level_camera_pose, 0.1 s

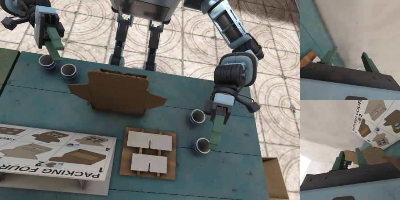R -187 440 328, 51 -5 -86, -33 91 -24, 34. L 245 461 99, -31 15 -94, -39 -92 -2, 76. Base. Camera 697, 14 90 41, 99 -16 0
R453610332551495414467591476034 L561615275469515406461408498076 B500500500

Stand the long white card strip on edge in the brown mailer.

R459613330560512421483599502034 L555625274465542416470410468076
